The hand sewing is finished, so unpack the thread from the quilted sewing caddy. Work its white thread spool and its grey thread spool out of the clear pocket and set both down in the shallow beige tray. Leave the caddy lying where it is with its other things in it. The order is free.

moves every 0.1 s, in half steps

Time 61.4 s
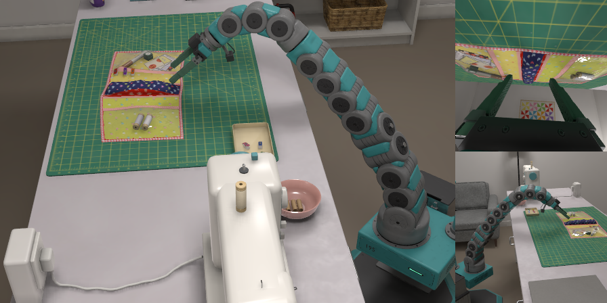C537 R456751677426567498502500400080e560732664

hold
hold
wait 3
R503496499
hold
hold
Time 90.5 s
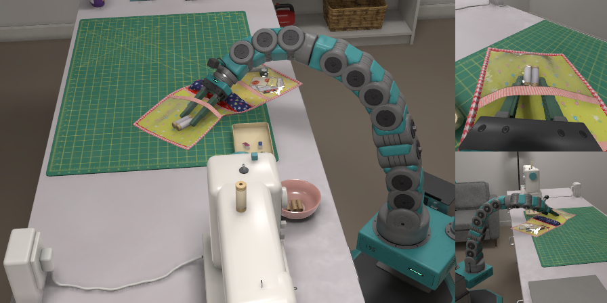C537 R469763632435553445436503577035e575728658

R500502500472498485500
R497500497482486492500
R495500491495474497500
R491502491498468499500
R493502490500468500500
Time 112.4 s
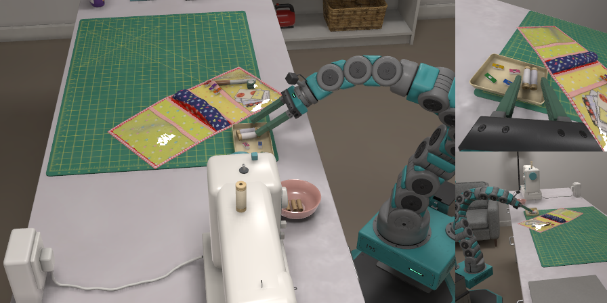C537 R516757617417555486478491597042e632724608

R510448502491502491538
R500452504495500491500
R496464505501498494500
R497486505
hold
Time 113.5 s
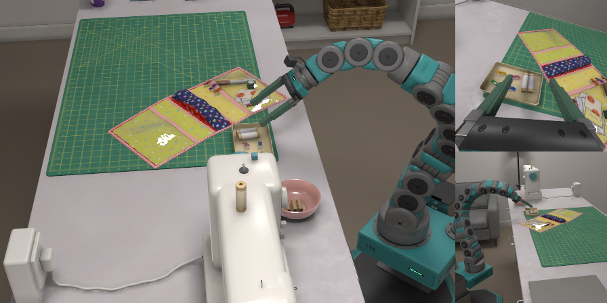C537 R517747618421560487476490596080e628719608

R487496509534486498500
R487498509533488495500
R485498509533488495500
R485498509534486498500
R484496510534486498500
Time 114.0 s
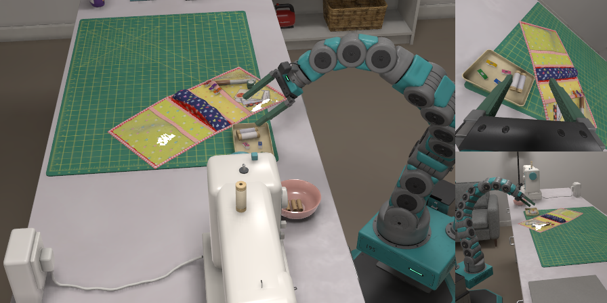C537 R514746620424565497465463586080e622719606

R484494510532488497500
R484494510531488499500
R486496511534486498500
R485496509534486498500
R483496508532488497500
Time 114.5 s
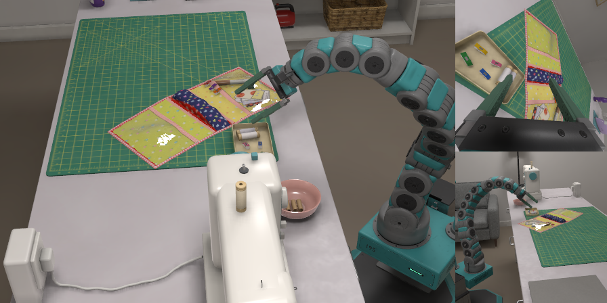C537 R509745622425566509453437562080e617719603

R484496510534488498500
R484496510534488498500
R487498509532488497500
R486500511532488497500
R484500510532486497500
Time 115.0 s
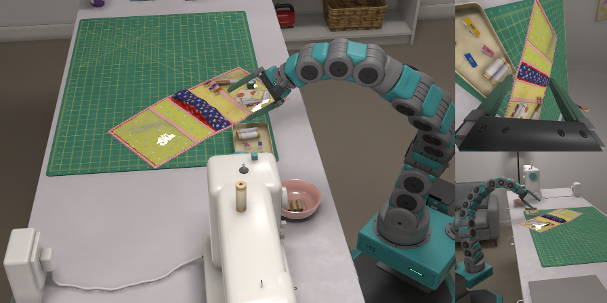C537 R505744625425563522445423533080e613721599

R484500510531486495500
R487504509528486487500
R488506508526484481500
R487504509526484481500
R487506509524484480500
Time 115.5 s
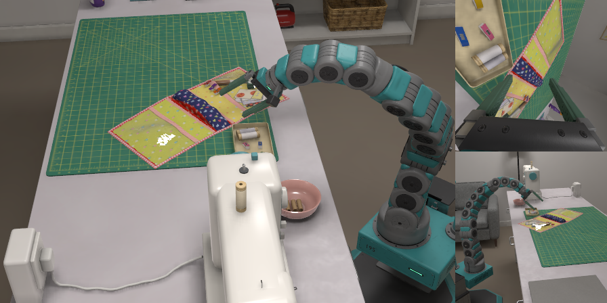C537 R501745627430565529433426502080e607721600

R487508509524484480500
R487504509524484480500
R489510510524486480500
R485510509524484480500
R488508508524484480500
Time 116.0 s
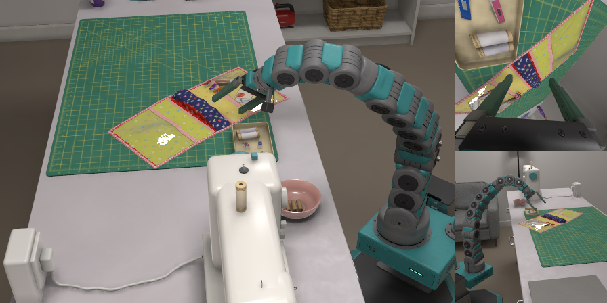C537 R498747628437570535422441478080e596722603

R489510510524484480500
R487508509524484480500
R487510509525484479500
R489508510525484479500
R490508508524484480500
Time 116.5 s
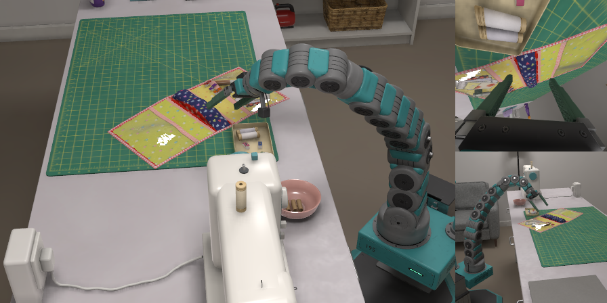C537 R494750631446572544418469451080e586724604

R487510509524486480500
R487506509526484481500
R488508512526484481500
R490506508524486482500e462526511
R494504504514492489500e473520512
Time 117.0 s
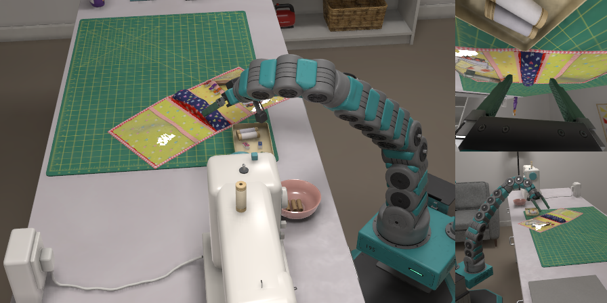C537 R490752633452569554423498436080e577730605

hold
R502500501
R501498503
R501502503498500499500
R502520501497500497500
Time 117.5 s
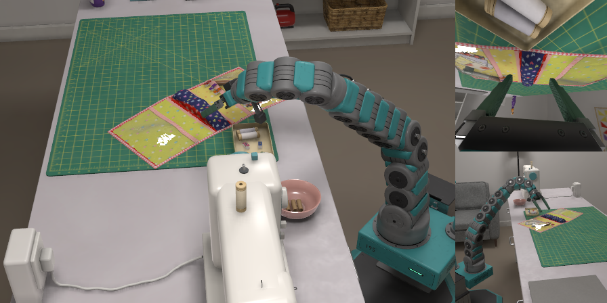C537 R490753633453569555424500435080e575731606

R502540501497500497500
R502542501496500498500
R502534501
R504524502
R501516503500498500500
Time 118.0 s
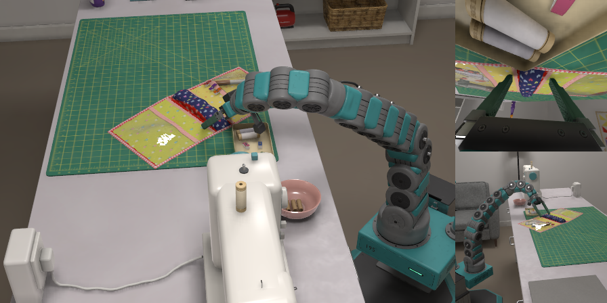C537 R490763634455572553424500435080e579732601

R488508516500490500500
R471508533498480499500
R463506542498476499500
R461506546501476498500
R462508544502476501500
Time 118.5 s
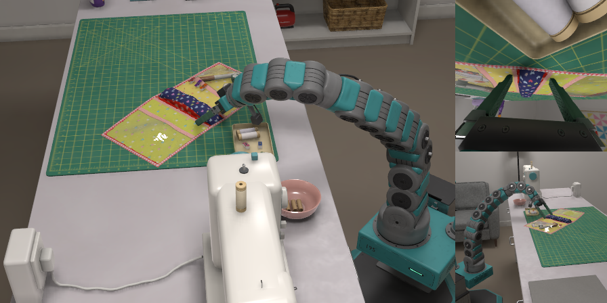C537 R484764640447572546434500425080e579730607

R465506543500476500500
R462508544500476500500
R461508546500476500500
R465506543500476500500
R463506542500476500500
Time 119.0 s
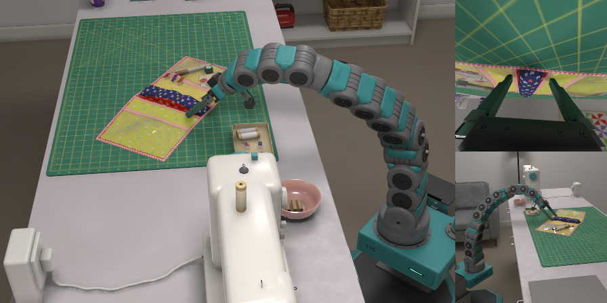C537 R475764651438571533453500412080e576727620

R463506542500474500500
R464506540500474500500
R465506541502476501500
R463506542502476501500
R463506542500476500500
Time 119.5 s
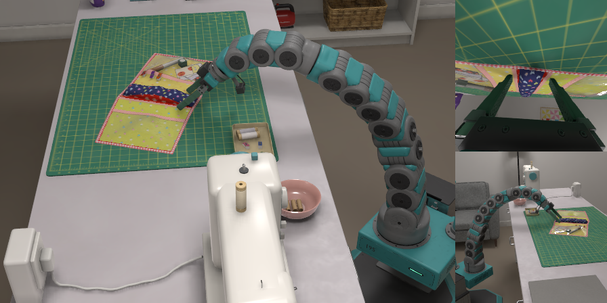C537 R464764663432571517477500403080e570726638

R465506543500476500500
R467506542500476500500
R465506541500476500500
R465506541501476503500
R467506538501478503500
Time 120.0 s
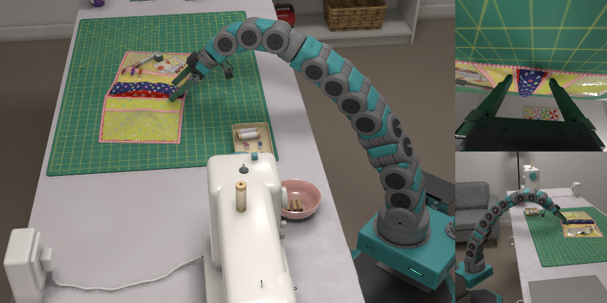C537 R455764673429571501499500400080e561731657

R482506525500486500500
hold
hold
hold
hold
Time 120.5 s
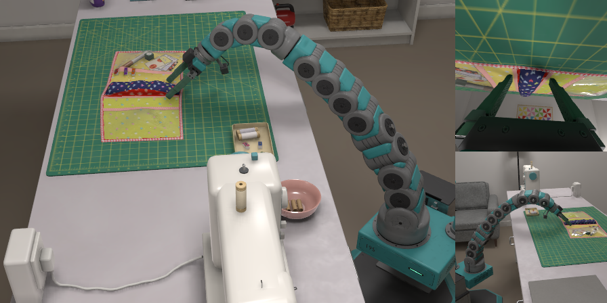C537 R453764676429570496505500400080e558734662

hold
R499496502
R504482502
R525462503
R547444502
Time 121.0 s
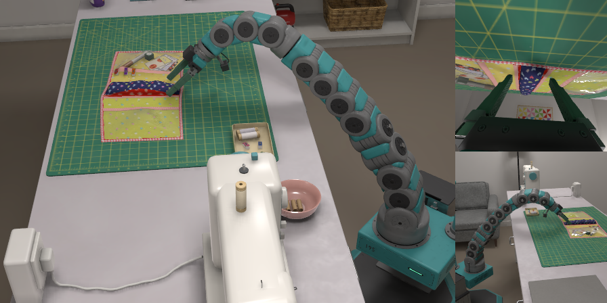C537 R454760677429571496505500400080e558733663

R558442503
R563452503500500496500
R569464503502498492500
R575468504500498491500
R582470503501500489500
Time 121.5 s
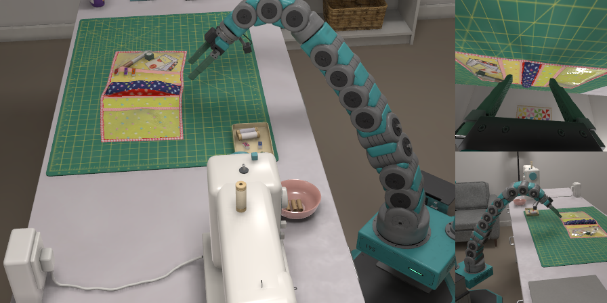C537 R472747678432573496506500400080e571725663

R575474504501500489500
R546486501500500491500
R515496500
hold
hold
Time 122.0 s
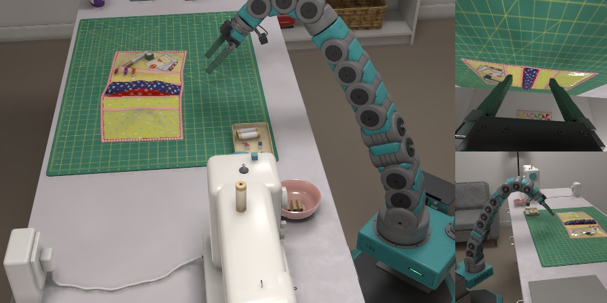C537 R483744678435576497506500400080e576721662

hold
hold
R503498497
R504498495
hold
hold
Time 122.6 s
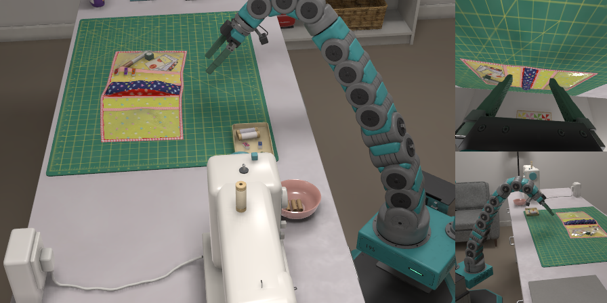C537 R483744678436577497506500400080e576721662

hold
hold
hold
hold
hold
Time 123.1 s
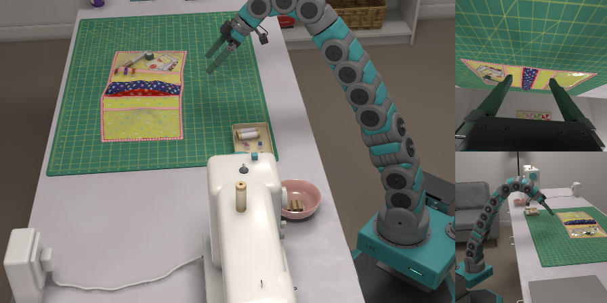C537 R483744678436577497506500400080e576721662

hold
hold
hold
hold
hold
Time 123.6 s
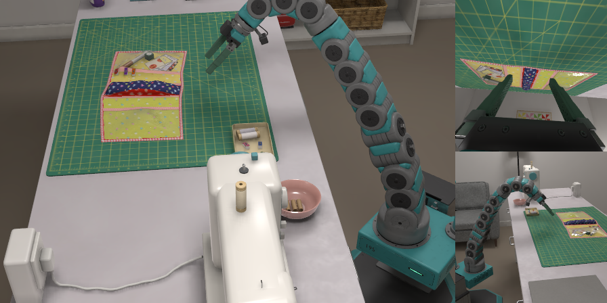C537 R483744678436577497506500400080e576721662

done
